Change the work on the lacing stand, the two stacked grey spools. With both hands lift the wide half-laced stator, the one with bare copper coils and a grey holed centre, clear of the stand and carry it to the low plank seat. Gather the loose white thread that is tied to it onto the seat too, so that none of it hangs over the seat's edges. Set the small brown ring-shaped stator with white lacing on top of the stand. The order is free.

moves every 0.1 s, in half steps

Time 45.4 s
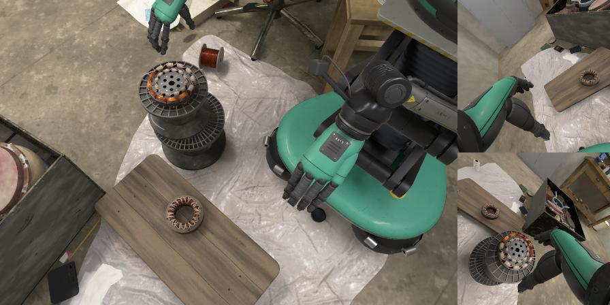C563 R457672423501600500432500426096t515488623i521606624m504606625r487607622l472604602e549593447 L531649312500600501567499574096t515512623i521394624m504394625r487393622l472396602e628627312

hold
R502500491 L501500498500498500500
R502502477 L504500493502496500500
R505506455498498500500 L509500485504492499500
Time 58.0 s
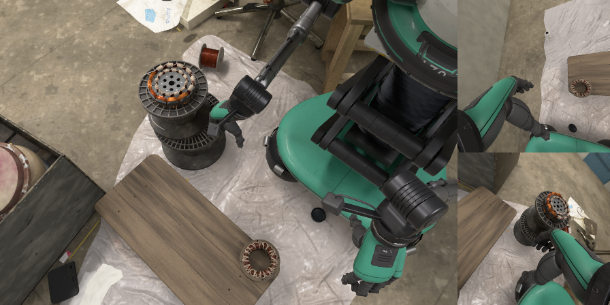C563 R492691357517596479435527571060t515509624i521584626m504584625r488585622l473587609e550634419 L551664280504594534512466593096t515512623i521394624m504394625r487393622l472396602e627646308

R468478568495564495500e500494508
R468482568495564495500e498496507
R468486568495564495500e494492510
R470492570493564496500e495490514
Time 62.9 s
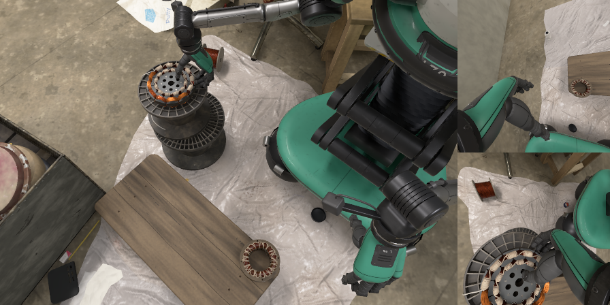C563 R462706416451586484582551526054t515512624i521580625m504581625r488582622l473584609e546637415 L551664280504594534512466593096t515512623i521394624m504394625r487393622l472396602e627646308

R500504500499500504500t500505500i500495500m500495500r500495500l500496500
Rt500504500i500495500m500495500r500495500l500496500
R500502500499500504500t500504500i500495500m500495500r500495500l500496500
R500502500497500505500t500504500i500495500m500495500r500495500l500496500
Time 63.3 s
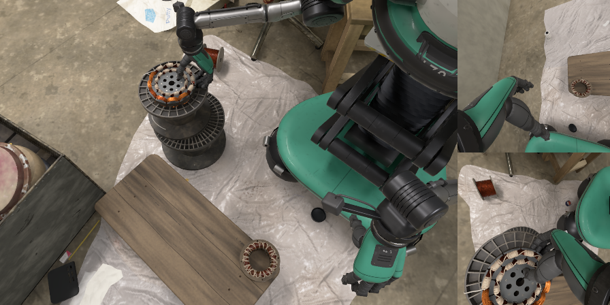C563 R462707416449584484580554526043t515517624i521574625m504575625r488576622l473579609e548637414 L551664280504594534512466593096t515512623i521394624m504394625r487393622l472396602e627646308

R500502500t500504500i500495500m500495500r500495500l500496500
R500502500499500504500t500504500i500495500m500495500r500495500l500496500
R500502502499500504500t499504500i500495500m500500499r500495500l500496500
R500502502499500504500t499504500i500501500m500501500r500495500l500496500
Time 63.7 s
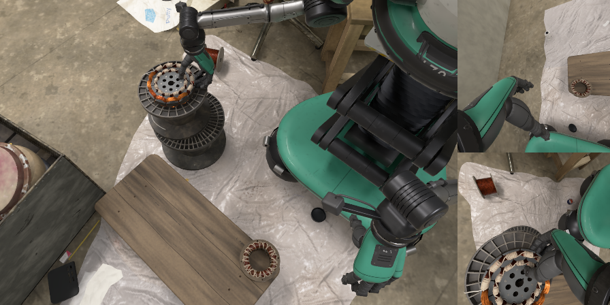C563 R462707416447583483579556525035t515521625i521570626m504572625r488571622l473574609e549637414 L551664280504594534512466593096t515512623i521394624m504394625r487393622l472396602e627646308

Rt500505500i500501500m500502500r500495500l500496500
R500502500499500502500t500506499i500495499m500499500r500499500l499494500
Rt501518495i499487497m500495498r500496499
Rt503530490i499481495m500491498r500494498
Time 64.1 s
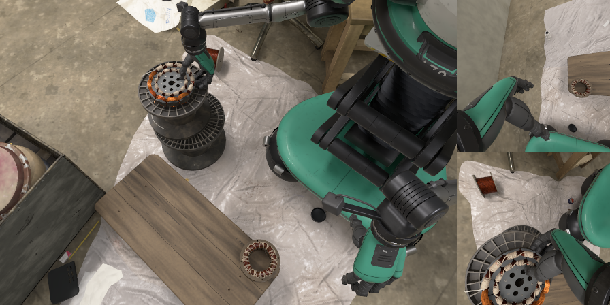C563 R462708416446582482578557525031t515524624i521569625m504571624r487569622l472568609e550637414 L551664280504594534512466593096t515512623i521394624m504394625r487393622l472396602e627646308

Rt504534487i499480494m500491497l500499500
Ri500480494m500490497l500498500
Rt504534487
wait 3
R498494499500502500500
R498488499501502496500
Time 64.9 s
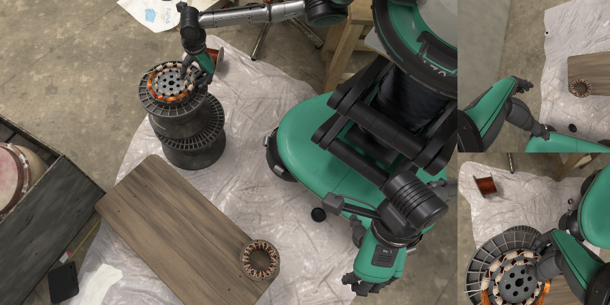C563 R462707416447583483579556525030t515524624i521569625m504571625r487569622l472566609e549637414 L551665280504594534512466593096t515512623i521394624m504394625r487393622l472396602e627646308

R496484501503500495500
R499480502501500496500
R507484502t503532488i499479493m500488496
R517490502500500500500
